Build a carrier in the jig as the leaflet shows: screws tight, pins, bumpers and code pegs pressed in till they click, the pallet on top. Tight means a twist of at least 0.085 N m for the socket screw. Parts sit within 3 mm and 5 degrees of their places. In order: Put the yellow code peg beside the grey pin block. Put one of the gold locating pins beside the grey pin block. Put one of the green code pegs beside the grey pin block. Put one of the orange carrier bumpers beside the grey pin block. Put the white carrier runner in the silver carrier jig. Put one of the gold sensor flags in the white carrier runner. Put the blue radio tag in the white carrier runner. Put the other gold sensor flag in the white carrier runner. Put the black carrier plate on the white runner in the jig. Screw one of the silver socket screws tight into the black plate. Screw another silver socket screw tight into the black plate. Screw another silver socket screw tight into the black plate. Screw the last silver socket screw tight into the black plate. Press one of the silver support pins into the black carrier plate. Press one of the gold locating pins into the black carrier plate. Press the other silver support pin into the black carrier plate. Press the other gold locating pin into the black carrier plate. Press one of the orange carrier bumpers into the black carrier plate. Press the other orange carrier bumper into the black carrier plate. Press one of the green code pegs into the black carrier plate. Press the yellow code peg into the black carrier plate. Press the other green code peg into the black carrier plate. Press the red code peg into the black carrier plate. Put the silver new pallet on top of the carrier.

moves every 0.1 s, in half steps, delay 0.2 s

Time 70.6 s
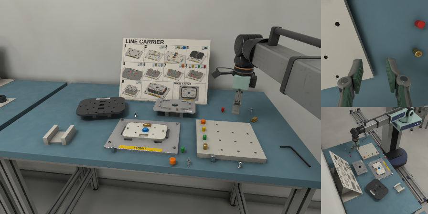C527 R572589421500600500539500592036e574533396

R584532517499554497500
R554536511498540499504
R526528504500524500500
R510514502500512500497
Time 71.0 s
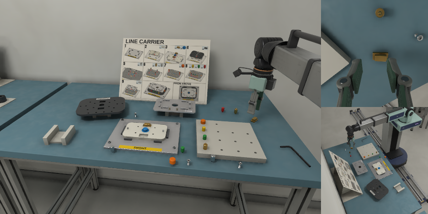C527 R591592425500600500571500571038e590536400

hold
hold
hold
hold
